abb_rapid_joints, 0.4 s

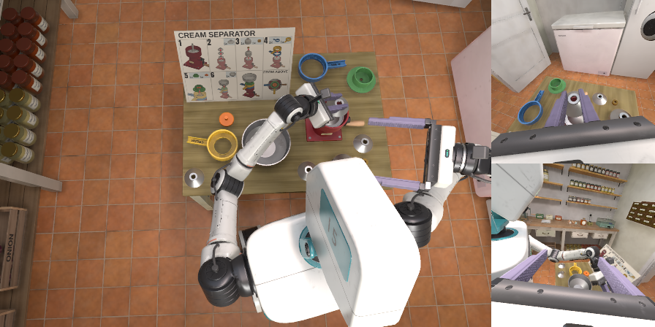R joints 41 55 41 142 -51 90 20, 243 -177 1239, 44 85 -29, 88 -47 -1, 128. L joints 52 -11 -46 85 -127 74 -16, 459 -255 986, 13 -79 -59, -99 -16 0, 28. Torso joints 329. Base. Camera 123 156 1979, 22 -6 -97, -28 -96 0
T_ROB_R: MoveAbsJ [41.3,54.7,41.5,142.1,-50.7,89.6,20.5], vmax, fine, tool0;
T_ROB_R: g_MoveTo 128.0;
T_ROB_L: MoveAbsJ [52.1,-10.9,-45.9,85.1,-127.5,73.9,-16.1], vmax, fine, tool0;
T_ROB_L: g_MoveTo 28.4;
Set_torso [329.2];
Set_base [0.0,0.0,0.0];

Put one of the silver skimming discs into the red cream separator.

T_ROB_L: MoveAbsJ [48.5,-9.3,-48.0,84.4,-128.1,70.2,-18.6], vmax, fine, tool0;
T_ROB_L: g_MoveTo 18.5;
